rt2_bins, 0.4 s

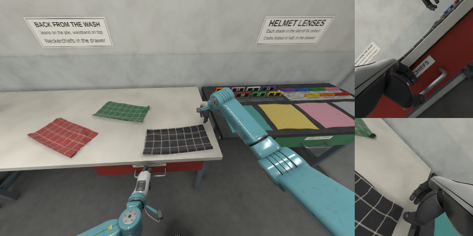R 654 -145 913, 0 1 -100, 100 9 0, 32, tips 15 24 124, 21 71 125, 4 70 126. L 403 138 749, 50 3 -87, -87 -5 -50, 33, tips 15 -23 124, 21 -71 125, 4 -71 125. Base. Head 0 42. Camera 152 0 1369, 74 0 -67, 0 -100 0

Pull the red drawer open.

0 128 128 128 128 128 128 171 128 128 128 128 128 128 128 128 128 131 128 121 128 128 126 167 128 128 128 128 128 128 128 128 128 128 128 128 128 128
